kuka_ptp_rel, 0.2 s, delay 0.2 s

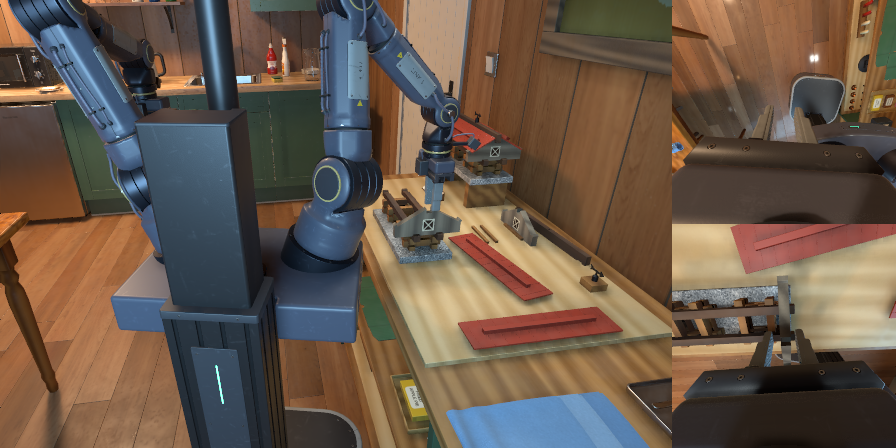R joints -51 27 -105 127 20 45 8, 249 -393 169, 0 0 -100, -96 -29 0, 32. L joints 20 -7 9 114 -20 71 -5, 316 328 283, 0 0 -100, 0 -100 0, 29. Torso joints 539. Base. Camera -772 -266 610, 89 10 -44, 10 -99 -1

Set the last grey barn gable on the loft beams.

R: PTP_REL {A1 10.14, A2 -2.90, A3 10.15, A4 -5.02, A5 -3.84, A6 0.52, A7 -4.81}
